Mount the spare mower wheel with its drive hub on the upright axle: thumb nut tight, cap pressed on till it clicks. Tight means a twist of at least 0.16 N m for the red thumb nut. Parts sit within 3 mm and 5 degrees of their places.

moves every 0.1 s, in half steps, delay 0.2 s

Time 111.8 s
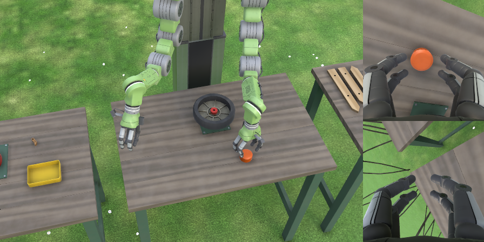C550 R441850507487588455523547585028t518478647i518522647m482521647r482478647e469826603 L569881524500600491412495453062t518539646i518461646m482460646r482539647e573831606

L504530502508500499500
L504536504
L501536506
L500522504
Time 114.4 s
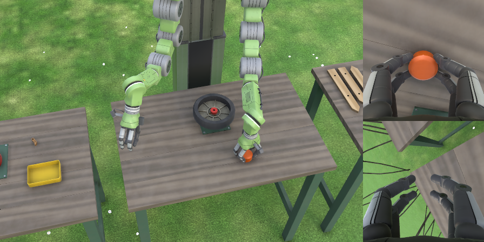C550 R441850507487588455523547585028t518478647i518522647m482521647r482478647e469826603 L569891524500600500412500452036t519525646i518473646m482471646r482528646e573829602

L487424525
L482410532
L475404541
L470410549
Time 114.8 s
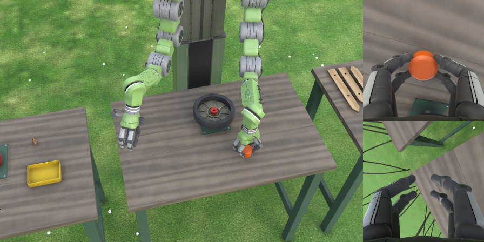C550 R441850506487588455523547585028t518478647i518522647m482521647r482478647e469826603 L567880527500600499412500452036t519525646i518473646m482471646r482528646e572829605

L460430564
L451454579
L445476588
L443490592
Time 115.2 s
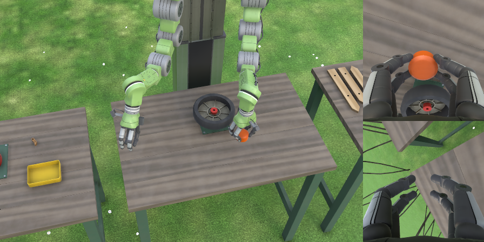C550 R441850507487588455523547585028t518478647i518522647m482521647r482478647e469826603 L560864538500600499412499452036t519525646i518473646m482471646r482528646e569827613

L441498594
L441500594
L441502594
L443502590
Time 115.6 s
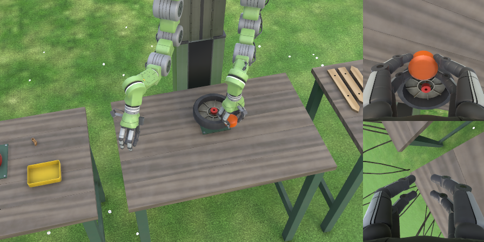C550 R441850507487588455523547585028t518478647i518522647m482521647r482478647e469826603 L548861556500600499412500452036t519525646i518473646m482471646r482528646e566828628

L450504581
L460508566
L475520543
L487528525
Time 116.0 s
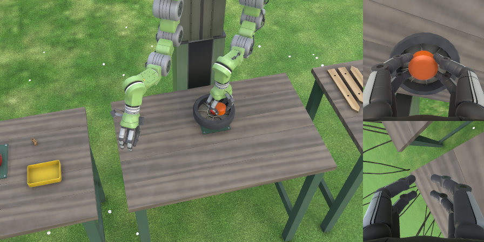C550 R441850507487588455523547585028t518478647i518522647m482521647r482478647e469826603 L537862572500600499412500452036t519525646i518473646m482471646r482528646e565828640

L495524511
hold
hold
hold
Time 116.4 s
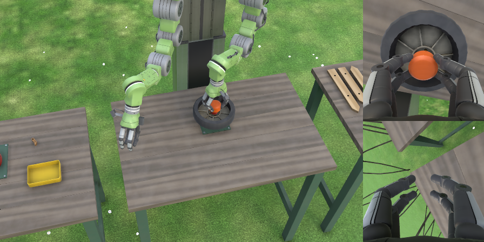C550 R441850506487588455523547585028t518478647i518522647m482521647r482478647e469826603 L534867577500600500412500452036t519525646i518473646m482471646r482528646e565832642

L502508502494500497500
L502518502489500493500
L500524502485500490500
L500522502485500492500e504524521
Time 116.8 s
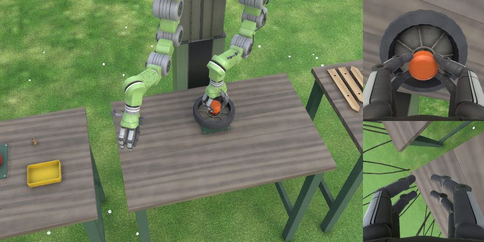C550 R441850507487588455523547585028t518478647i518522647m482521647r482478647e469826603 L534868577502600497412500452036t519525646i518473646m482471646r482528646e565834643

L500518502489500495500
L502514504
L499508506
L497502510
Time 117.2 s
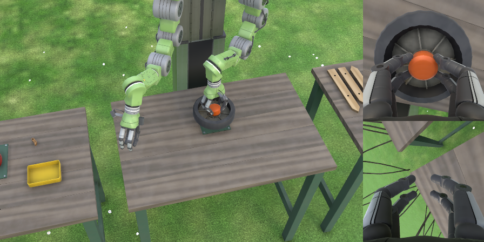C550 R441850507487588455523547585028t518478647i518522647m482521647r482478647e469826603 L534872576507599489412501452036t519525646i518473646m482471646r482528646e566838646

L497500512
L497500512502500502500m501534486
L499502506507500505500
L504504500515500508500
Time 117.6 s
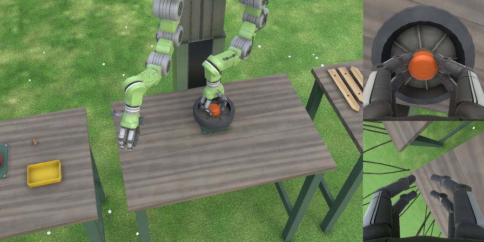C550 R441850507487588455523547585028t518478647i518522647m482521647r482478647e469826603 L533873578507599489412501452036t519525646i518473646m482471646r482528646e566838647

L504506498519500510500
L504506496519500510500
L504506496513500508500
L504506498
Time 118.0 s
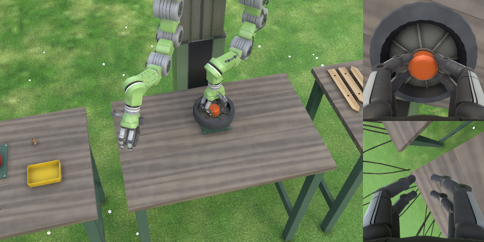C550 R441850506487588455523547585028t518478647i518522647m482521647r482478647e469826603 L533874577501600499412501452036t519525646i518473646m482471646r482528646e566836643

hold
hold
hold
hold
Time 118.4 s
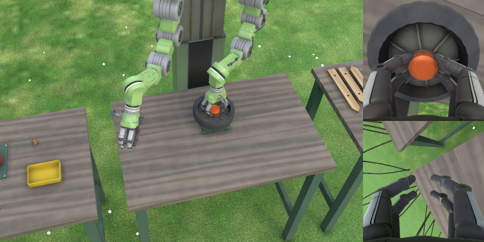C550 R441850507487588455523547585028t518478647i518522647m482521647r482478647e469826603 L533875577499600503412500452036t519525646i518473645m482471646r482528646e566836642

L502508502
L502512502
L502516502
L502520502t499480493i501532488m501534486r501466486
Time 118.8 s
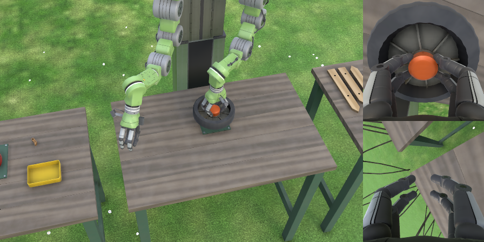C550 R441850507487588455523547585028t518478647i518522647m482521647r482478647e469826603 L533875577499600502412500452035t519525645i518473645m482471646r482528646e566836642

L504524502t500479492m500533487r500467486
L504526502
L504530502
L504532502
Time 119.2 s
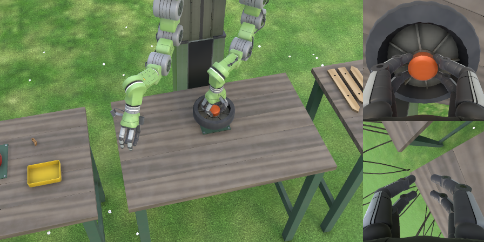C550 R441849507487588455523547585028t518478647i518522647m482521647r482478647e469826602 L533875577499600502412500452035t519524645i518473645m482471645r482527646e566837641

L504532502
hold
L504522502
L504514502
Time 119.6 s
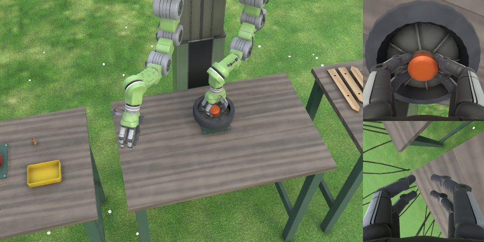C550 R441849507487588455523547585028t518478647i518522647m482521647r482478647e469826603 L533876577499600501412500452035t519524645i518473645m482470645r482527645e565837641

L504504502
L504496502
L504496502
hold
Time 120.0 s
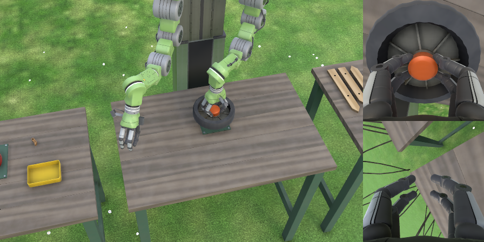C550 R441850506487588455523547585028t518478647i518522647m482521647r482478647e469826602 L533875577499600503412501452035t520524645i518473645m482471645r482527645e565836641

hold
Le505476509
hold
hold
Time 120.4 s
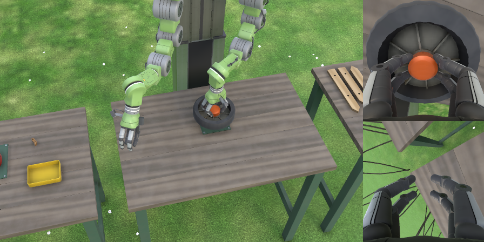C550 R441850507487588455523547585028t518478647i518522647m482521647r482478647e469826603 L534875577499600503412501452035t520524645i518473645m482471645r482527645e566836642

Lt499485495i500525492m500526492r500475492
Lt500495498i500509498m500509498r500491498
Lt500501500i500499500m500499500r500501500
Lt500501500m500499500
Lt500501500i500499500m500499500r500501500
Lt500501500i500499500m500498500r500501500
Lt500506500i500495500m500495500r500505500
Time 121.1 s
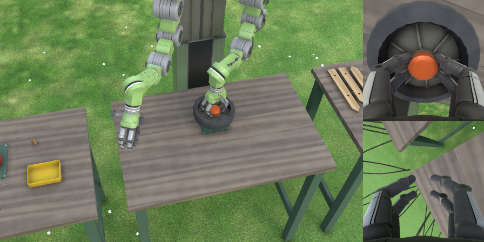C550 R441850507487588455523547585028t518478647i518522647m482521647r482478647e469826603 L534875577499600503412501452041t520527645i518470646m482468646r482530646e566836642

Lt499511500i500491500m500491500r500509500
Lt499509501m500494501r500507501
Li500496501m500498501r500503501
L502496502m500501501
L502474502m500502500
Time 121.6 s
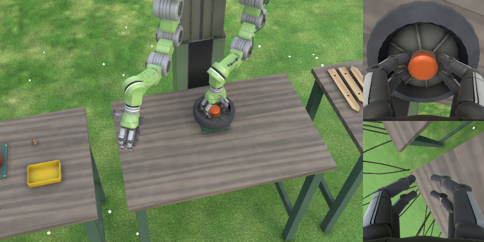C550 R441850507487588455523547585028t518478647i518522647m482521647r482478647e469826603 L534875577499600503412501452058t519537646i518462646m482461646r482538647e566836642

L502450500498500500500t500503500i500497500m500498500r500503500
L505430495494500501500t500509500i500492500m500492500r500509500
L510424487488500503500t500509500i500491500m500491500r500510500
L515430474479500508500
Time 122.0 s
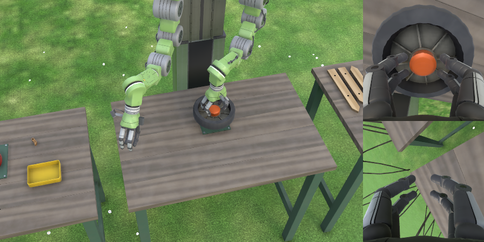C550 R441850507487588455523547585028t518478647i518522647m482521647r482478647e469826603 L534868576499600502412500452063t519540646i518460647m482461647r482539647e565830641

L518440464471500509500
L521448458467500510500
L521448456465500510500
L521450458467500510500
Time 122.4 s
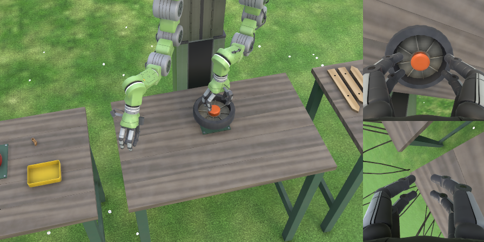C550 R441850507487588455523547585028t518478647i518522647m482521647r482478647e469826603 L536855570494599486413488453078t519547646i518453647m482453647r482547647e567830641

L519452462469500510500
L516462468473500509500
L513472477479500506500
L507484489
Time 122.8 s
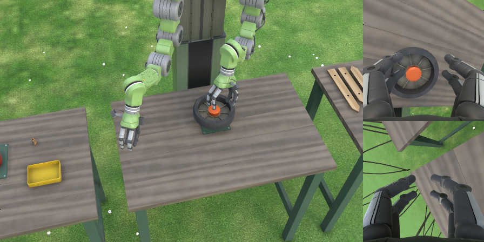C550 R441850507487588455523547585028t518478647i518522647m482521647r482478647e469826603 L540845560487592464414471458078t519547646i518453647m482453647r482548647e568835640

L504492498496498502500
hold
hold
hold
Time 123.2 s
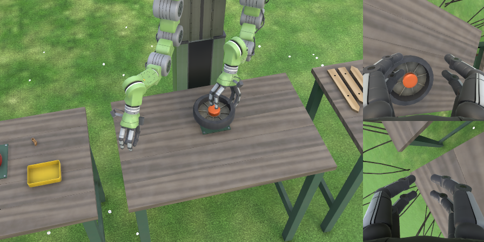C550 R441850507487588455523547585028t518478647i518522647m482521647r482478647e469826603 L541842558486589457415467459078t519547646i518453647m482453647r482548647e568836640

L502500502
hold
hold
hold
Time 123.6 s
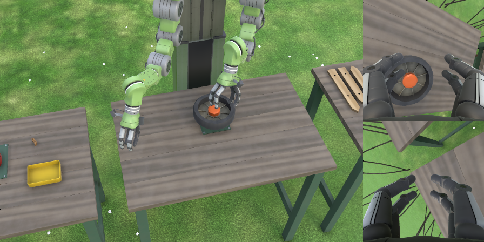C550 R441850507487588455523547585028t518478647i518522647m482521647r482478647e469826603 L541842558486589457415467459078t519547646i518453647m482453647r482548647e568836640

hold
hold
hold
hold
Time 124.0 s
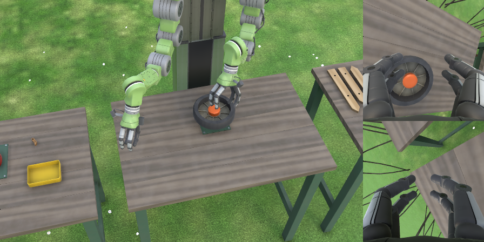C550 R441850507487588455523547585028t518478647i518522647m482521647r482478647e469826603 L541842558486589457415467459078t519547646i518453647m482453647r482548647e568836640

done
